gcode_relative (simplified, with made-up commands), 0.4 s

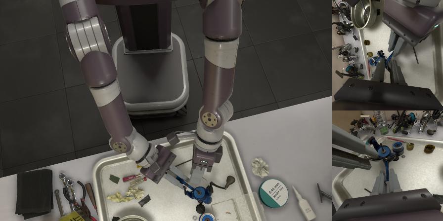R 666 92 39, 51 70 -51, 78 -62 -8, 14. L 658 126 94, 52 -20 -83, -81 18 -55, 20. Camera 766 40 951, -34 2 -94, 7 100 0

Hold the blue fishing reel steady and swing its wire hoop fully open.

T1 G91 G1 X0.0 Y0.0 Z0.0 A0.0 B0.0 C0.0 S0.0
T2 G91 G1 X-0.6 Y2.4 Z-0.2 A-0.6 B-0.4 C-0.5 S15.9
